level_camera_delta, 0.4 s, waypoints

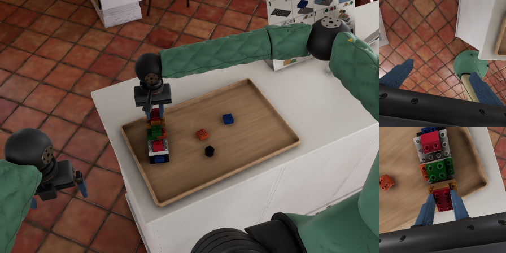R -107 928 747, 0 100 0, -99 0 -14, 31. L -309 803 387, 0 100 0, 97 0 26, 110. Base. Camera 1033, 1 80 60, 100 -1 0

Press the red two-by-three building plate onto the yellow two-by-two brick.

R501512500500500500490 L500500500500500500500 B500500500
